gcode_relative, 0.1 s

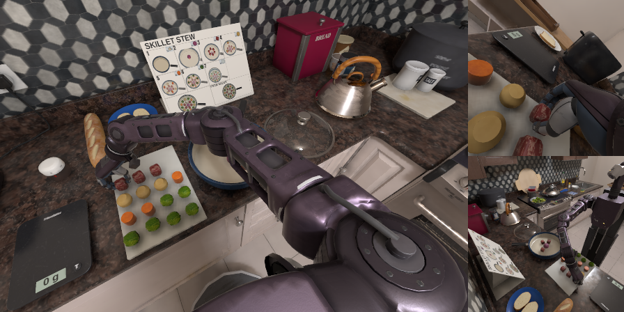R 543 125 37, 0 0 -100, 9 100 0, 28, tips 13 17 105, 20 57 106, 5 59 106, -8 34 55, -18 33 50. Base. Camera 117 -38 541, 54 -31 -79, -50 -87 0

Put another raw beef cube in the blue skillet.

G91 G1 X0.0 Y0.0 Z0.0 A0.0 B0.0 C0.0 S11.3
M100 (thumb) 0.9 4.5 0.0
M100 (index) -1.0 -2.2 0.0
M100 (middle) 0.0 -1.9 -0.4
M100 (ring) 0.0 0.0 -3.3
M100 (little) 0.0 0.0 -1.0
